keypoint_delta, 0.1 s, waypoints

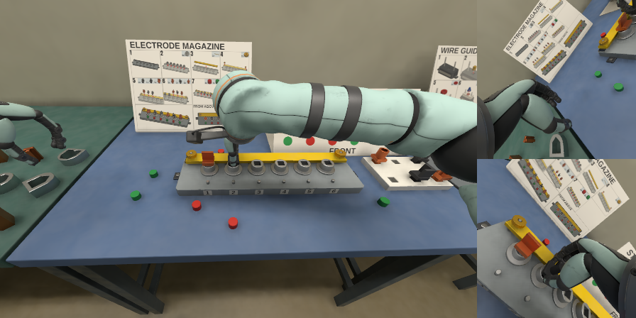R -8 275 325, 0 100 0, -6 0 100, 23, tips 12 21 104, 18 56 106, 3 57 105. L -358 205 252, 0 100 0, -16 0 -99, 35, tips 13 -15 105, 17 -63 106, 4 -63 105. Base. Head -3 18. Camera 341, 1 65 76, 100 -2 0

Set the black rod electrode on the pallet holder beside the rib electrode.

R500503500499500514501500486t501519495i499487496m500494498 L500500500499500495501500504t500501499m500500500 B500500500 E500501
